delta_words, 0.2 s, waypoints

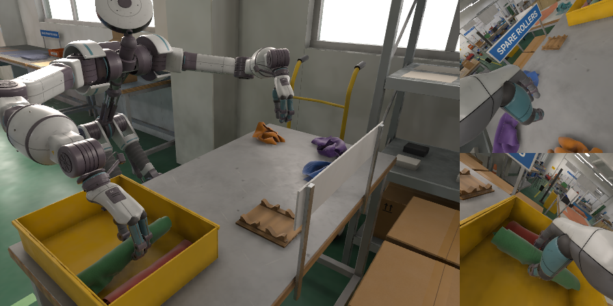R -233 556 648, 8 99 -6, 77 -11 -63, 34, tips 21 25 154, 31 79 155, 6 80 155. L 220 452 1346, 0 100 0, -28 0 96, 30, tips 21 -33 153, 29 -83 155, 6 -83 155. Base. Camera 1465, 0 42 91, 100 -1 0

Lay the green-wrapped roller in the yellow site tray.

R left 5 down 16 away 5 tipnear 2 tipright 2 close 15t503533491i499479493m500489496 L left 1 up 1 away 1 open 1t500500500i500500500m500500500 B500500500
